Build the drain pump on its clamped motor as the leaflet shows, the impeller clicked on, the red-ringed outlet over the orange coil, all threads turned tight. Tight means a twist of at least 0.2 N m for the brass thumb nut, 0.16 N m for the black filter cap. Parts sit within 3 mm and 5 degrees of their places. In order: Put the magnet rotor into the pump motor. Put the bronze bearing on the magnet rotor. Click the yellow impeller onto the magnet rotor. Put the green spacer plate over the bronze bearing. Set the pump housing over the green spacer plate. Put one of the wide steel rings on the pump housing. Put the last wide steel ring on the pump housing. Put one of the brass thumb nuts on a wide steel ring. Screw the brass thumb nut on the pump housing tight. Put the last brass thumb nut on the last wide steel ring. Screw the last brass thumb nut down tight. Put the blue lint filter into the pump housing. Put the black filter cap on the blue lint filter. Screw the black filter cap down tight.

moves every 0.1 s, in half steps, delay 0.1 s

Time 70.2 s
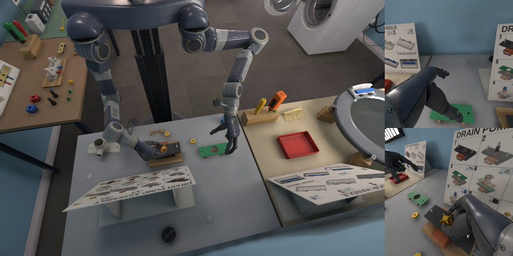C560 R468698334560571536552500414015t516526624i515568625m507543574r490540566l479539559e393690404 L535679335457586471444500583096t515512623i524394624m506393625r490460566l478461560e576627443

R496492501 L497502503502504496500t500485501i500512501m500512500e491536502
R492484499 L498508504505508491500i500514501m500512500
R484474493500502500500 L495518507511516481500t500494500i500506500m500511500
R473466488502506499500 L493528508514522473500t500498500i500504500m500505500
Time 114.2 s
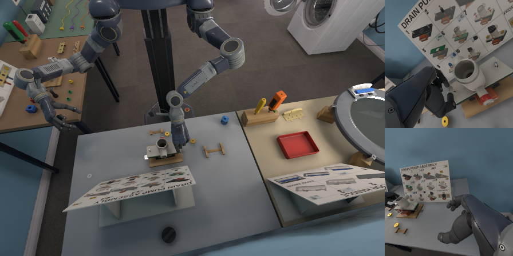C560 R373667356573568502503500400068t515505625i524588625m506588625r490540566l478539559e352666449 L486696338500600498480502598008t518470607i518438608m506455565r490458557l478459552e543614404

L501508502
L503504503
Le496496498
hold
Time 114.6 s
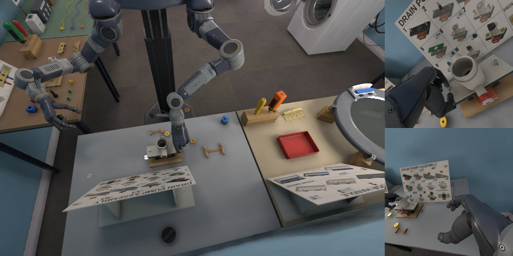C560 R373667356573568502503500400068t515505625i524588625m506588625r490540566l478539559e352666449 L486698338500600498480502598008t518470607i518438608m506455565r490458557l478459552e543615404

hold
hold
L500502503
L500506503
L501512502
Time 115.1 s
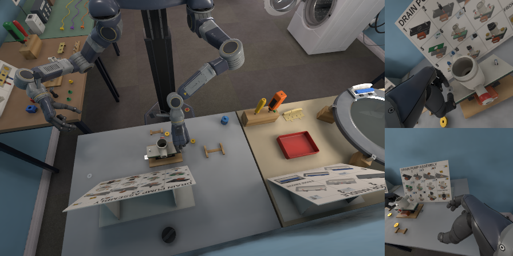C560 R373667356573568502503500400068t515505625i524588625m506588625r490540566l478539559e352666449 L486698338500600498480502598008t518470607i518438608m506455565r490458557l478459552e543615404

L501514502
L501510502
L503504503i501503498
Lt500499499i500501499
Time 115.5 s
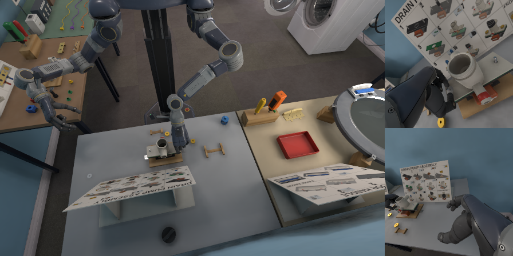C560 R373667356573568502503500400068t515505625i524588625m506588625r490540566l478539559e352666449 L486701338500600498480502598008t518470607i518438608m506455565r490458557l478459552e542617404

Lt500501500i500499500
Lt500503500i500498500
Lt500504500i500496500
Lt499505500i499494500m500501503r500500502l500501502
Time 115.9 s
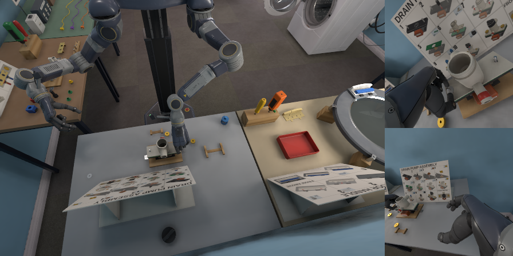C560 R373667356573568502503500400068t515505625i524588625m506588625r490540566l478539559e352666449 L486701338500600498480502598010t518471607i518437608m506455565r490458557l478459552e542617404

L501500502m500500506r500500504l500501504
Lm500500506r500501503l500501503
Lm500500506
L500498503t500499500r500500502l500500502
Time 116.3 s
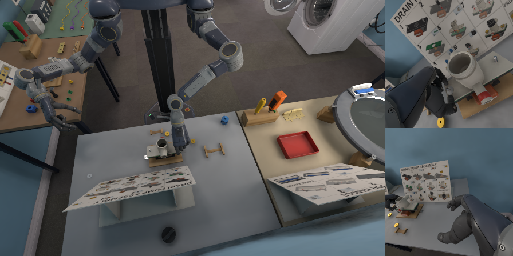C560 R373667356573568502503500400068t515505625i524588625m506588625r490540566l478539559e352666449 L486701338500600498480502598017t517475607i517432608m506456570r490459561l478460555e542617404

Lr500500502
Lm500500501
Lr500500502l501500502
hold
Rt500498500i499503500m500495499 Lr500500502
Rt499493500i496508500m499478490 Ll500501501
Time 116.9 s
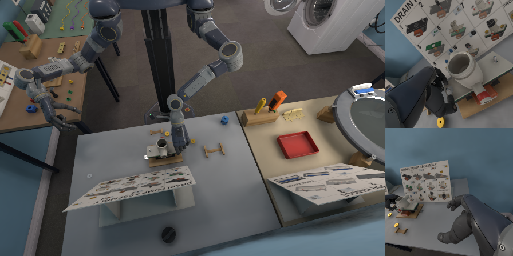C560 R373667356573568502503500400068t515505625i524588625m506588625r490540566l478539559e352666449 L486701338500600498480502598016t517474607i517431608m506456574r490459564l479460558e542617404

Rt500487500i494513500m499463473 Lr500501501
Rt500486499i494512499m500463460 Lr500501501
Rt500490498i496509498m499479462
Rm500491480
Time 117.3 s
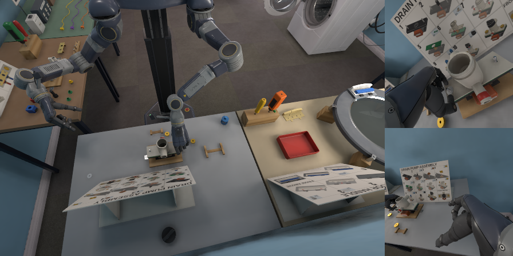C560 R373667356573568502503500400069t515490624i518603625m505545585r490540566l478539559e352666449 L486701338500600498480502598015t517474607i517431608m506456574r490460566l478461559e542617404

Ri497502499m501498493
Rt500499500m501500495
R501498502t500509501i499496501
R504502492499500506500t500516501i500489502m500500497 L501494502
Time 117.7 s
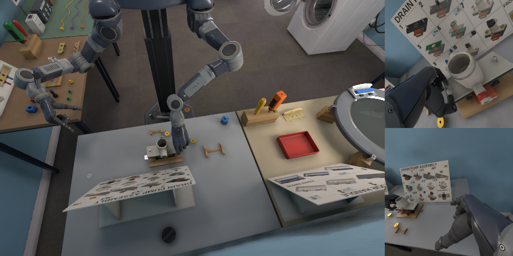C560 R373667356573568502503500400070t515490623i515604624m506544575r490540566l478539559e352666449 L486701338500600498480502598015t517474607i517431608m506456574r490460566l478461559e542617404

R507508479499498511500t500515499i500489501 L503486503
R510518458499496521500t500512494i500487496 L507474505
R512530439498494530500t501512486i500489491 L513466510500498503500e518478509
R515540423496492537500t501510485i501487483 L532460521498494507500e538468521
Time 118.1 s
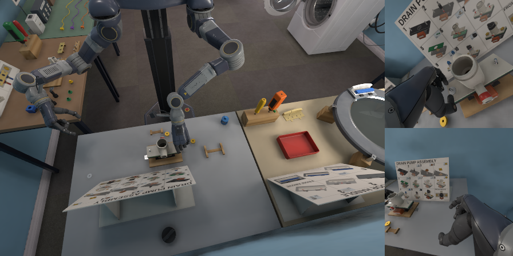C560 R374672347562578504506500400041t515510618i515586621m506543575r490540566l478539559e350663441 L487696339500600498480502598015t517474607i517431608m506456574r490460566l478461559e545614405

R518546414495492542500t501510488i501489486 L551456531497490512500
R520552413494492543500t500508494i501490491e500468426 L570458546497488518500
R519556415494492543500t500503498i500497498e506470428 L585464555495486522500
R518558417493494542500t501505500i501495500e516476428 L592468560493484523500
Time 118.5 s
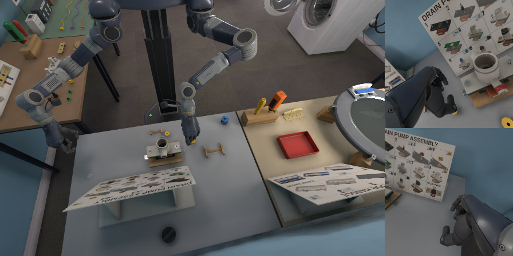C560 R376684327535594505514501401024t516520606i516574607m506543575r490540566l478539559e349656426 L501687348487599494471502596015t517474607i517431608m506456574r490460566l478461559e562608417

R517562419493494539500t500503499i500497499m500500499r500500499e526484430 L593470561493482523500
R515564426492494537500t500501500i500497500m500500499r501500500e530488435 L594476563493482523500
R513564436492494535500i500498500r501500500e532492444 L594480563492482525500
R510556451493496526500t500506499i501492498m500500498r500500498l501500498 L596482562490482523500
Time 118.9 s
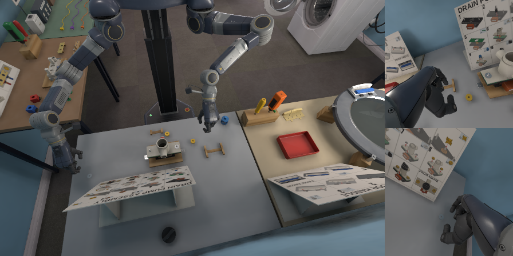C560 R378697312511599503518501402020t516522606i517571607m506543574r490540566l478539559e354653415 L518682359473595486459502591015t517474607i517431608m506456574r490460566l478461559e576607435

R506544469495498517500t500501500i500498500m500500501r499500500l501500500 L593486561490482523500e542508638
R502528486i500502500m500500501 L585490558491484520500e525504626
R500512497497500503500i499504501 L573494552491486518500e510498605
R498504501 L550496537494490512500e503502574
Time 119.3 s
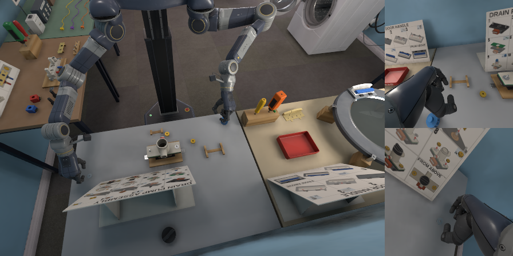C560 R379705306500600501520500402018t516524606i517569607m506543574r490540566l479539559e359653408 L537679371461589475448501585015t517474607i517431608m506456574r490460566l478461559e585608465

R500504503 L530498522495494507500e499500540
L515500509e498496514
Le501498504
hold
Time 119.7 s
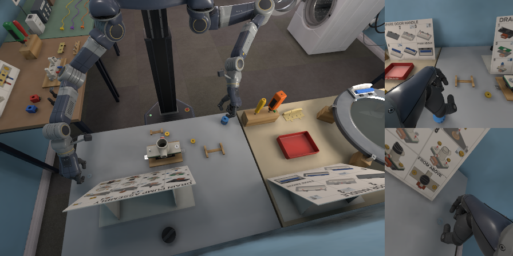C560 R379706306500600500520500402019t516523606i517570607m506543574r490540566l479539559e359654408 L543679375458586471445501583015t517474607i517431608m506456574r490460566l478461559e586608476

hold
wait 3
R498500501 L498500501
hold
hold
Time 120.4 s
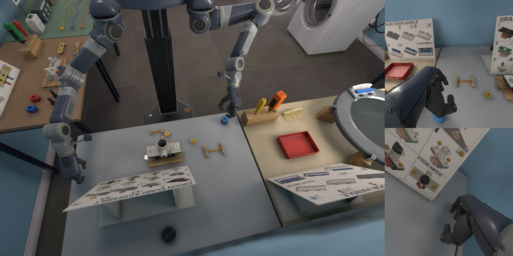C560 R379706306500600500520500402019t516523606i517570607m506543574r490540566l479540559e359654408 L543679375458586471445501583015t517474607i517431608m506456574r490460566l478461559e586608476

hold
R498506501
R500516500
R501532502
R501542502501500502500
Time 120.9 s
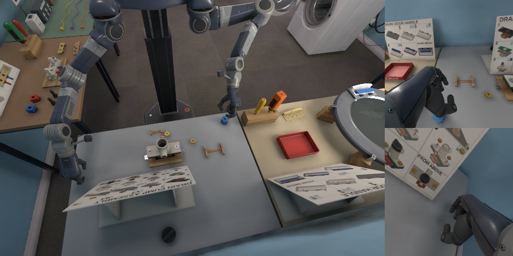C560 R379708306500600500520500402019t516523606i517570607m506543574r490540566l479540559e360655408 L543679375458586471445501583015t517474607i517431608m506456574r490460566l478461559e586608476

R500542500
R500536500
R500522503
R500510503
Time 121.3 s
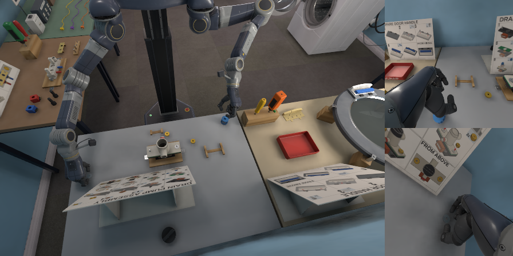C560 R379717306500600501520501402019t516523606i517570607m506543574r490540566l479540559e362657408 L543679375458586471445501583015t517474607i517431608m506456574r490460566l478461559e586608476

hold
hold
Rt501504500i500496501
Rt501505500
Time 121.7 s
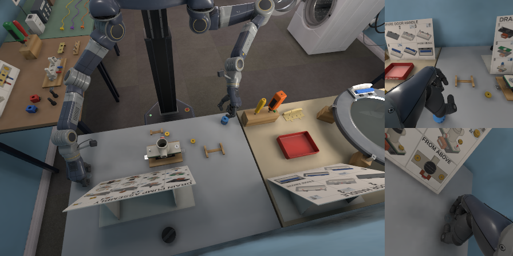C560 R379718306500600500520500402019t516523606i517570607m506543574r490540566l479539559e363658408 L543679375458586471445501583015t517474607i517431608m506456574r490460566l478461559e586608476

Ri501496500
Ri501495500
Rt500502500i500495500
Ri500496500
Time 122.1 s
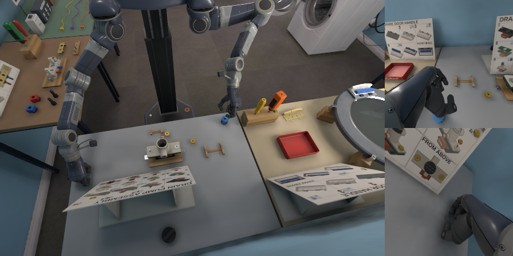C560 R379718306500600500520500402010t517528606i518563607m506543574r490540566l479540559e363658408 L543679375458586471445501583015t517474607i517431608m506456574r490460566l478461559e586608476

Rt500503500i500496500
Rt500503500i500496500
Rt500504500i500496501
Rt500501499i500499499
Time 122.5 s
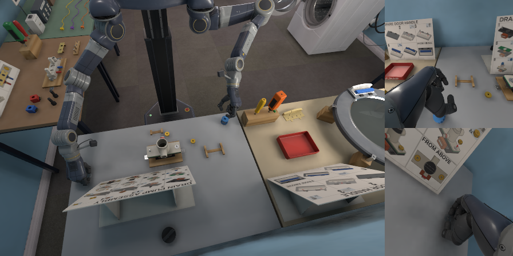C560 R379718306500600500520500402008t517530607i518561608m506543574r490540566l479539559e363658408 L543679375458586471445501583015t517474607i517431608m506456574r490460566l478461559e586608476

Rt501503498i501497498m500500497r500500497l500500498
hold
Rt501504498i501495498m500500497r500500497l500500497
R501500502m500500497r500500497
Rm500500497l501501498
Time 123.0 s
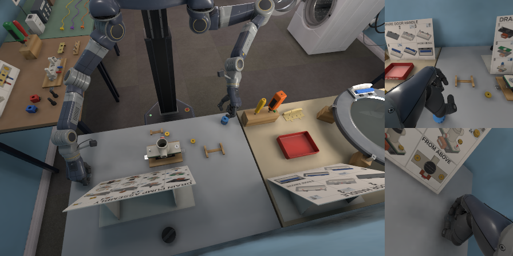C560 R379718306500600500520500402007t518531607i518562608m506543571r490540563l479540557e363658408 L543679375458586471445501583015t517474607i517431608m506456574r490460566l478461559e586608476

Rm500500497r500500497l501501498
hold
Rm500500497r500501498l500500498
R501494502
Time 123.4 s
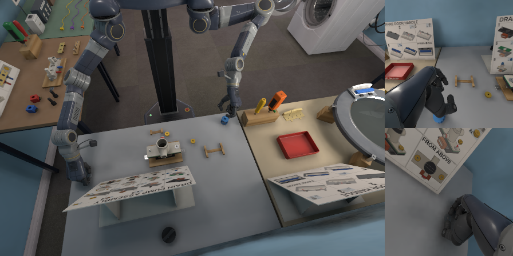C560 R379718306500600500520500402007t518531607i518562608m506543567r490540560l479541554e363658408 L543679375458586471445501583015t517474607i517431608m506456574r490460566l478461559e586608476

R505488503
R516474507m500501499r500501499l500501499
R534464514e488490504
R559454522
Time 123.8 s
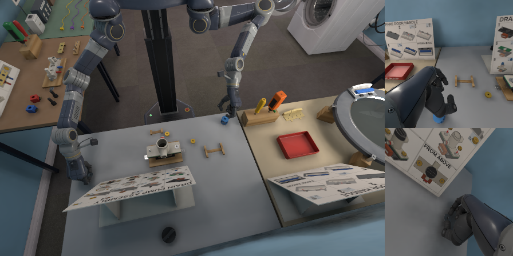C560 R383713307500600500520500402007t518531607i518561608m506544565r490541558l478541553e361657409 L543679375458586471445501583015t517474607i517431608m506456574r490460566l478461559e586608476

R578450530t499503498r500501499
R590452535
R596456536e505500493
R598458536e510496484
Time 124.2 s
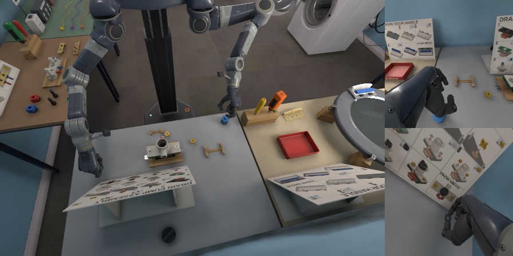C560 R402703314499600500520500402007t518531607i518561608m506544565r490542558l478541553e361657409 L543679375458586471445501583015t517474607i517431608m506456574r490460566l478461559e586608476

R600460538e517496479
R600462538e523496474
R603464538e529496469
R603466538e535494464
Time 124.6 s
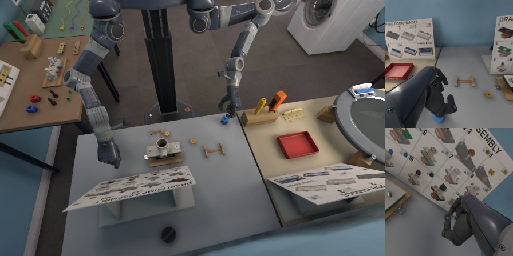C560 R421696321499600500520500402007t518531607i518562608m506544565r490542558l478541553e364657406 L543679375458586471445501583015t517474607i517431608m506456574r490460566l478461559e586608476

R601468537e540492460
R596474536e543492461
R589482534e544494465
R568494527 L498498501
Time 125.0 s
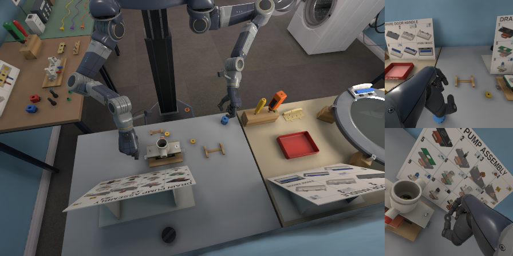C560 R445690329499600500520500402007t518531607i518562608m506544565r490542558l478541553e374655396 L543679375458586471445501583015t517474607i517431608m506456574r490460566l478461559e586608476

R546502519
R524506511
R507506505
R498504501
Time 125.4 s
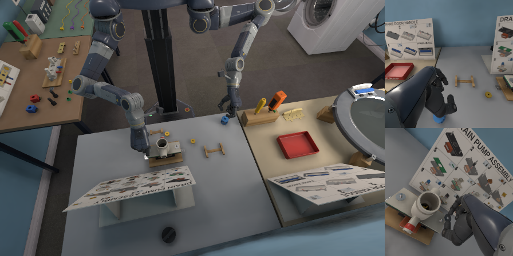C560 R452690332499600500520500402007t518531607i518562608m506544565r490542558l478541553e379656394 L543679375458586471445501583015t517474607i517431608m506456574r490460566l478461559e586608476

R498502501
hold
hold
hold
R498506501499500498500
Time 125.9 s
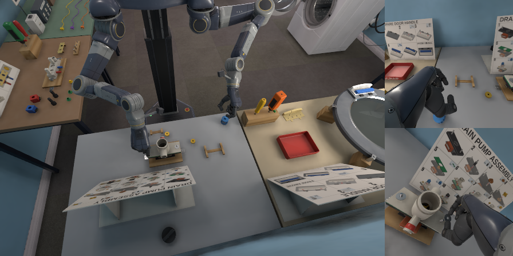C560 R452691332499600500520501402007t518531607i518562608m506544565r490542558l478541553e379656394 L543679375458586471445501583015t517474607i517431608m506456574r490460566l478461559e586608476

R498514501
R497520503
R497524503
R498520501
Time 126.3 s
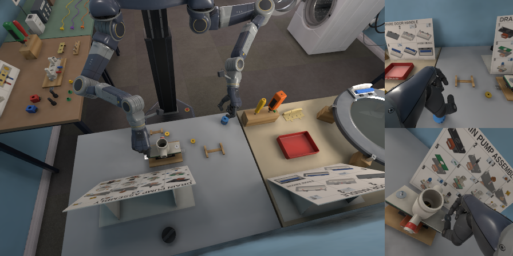C560 R452694332500600500520500402007t518531607i518562608m506544565r490542558l478541553e379658396 L543679375458586471445501583015t517474607i517431608m506456574r490460566l478461559e586608476

R498514501
R498508501
R498506501
hold
